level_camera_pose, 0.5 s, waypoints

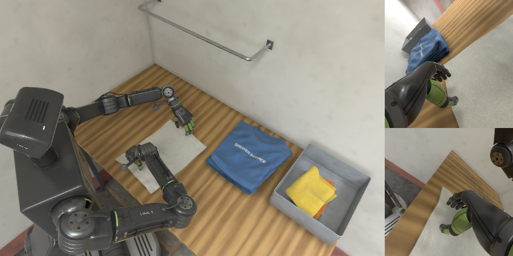R -271 1063 674, 0 100 1, -71 -1 70, 56, tips 14 11 124, 22 82 126, 4 83 126, -13 83 122, -28 86 109. L -53 1061 884, 1 100 -1, -73 1 69, 57, tips 14 -11 124, 22 -82 125, 4 -83 125, -13 -83 121, -28 -86 109. Base. Camera 1924, 0 76 65, 100 0 0
R432766419500600501429499570056t500500500i500500500m500500500r500500500l500500500 L487765471501600499427501569057t500500500i500500500m500500500r500500500l500500500 B500500500

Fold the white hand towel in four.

R433777419500600501428499570056r500499500 L487776472500600500428500569057i500501500m500501500
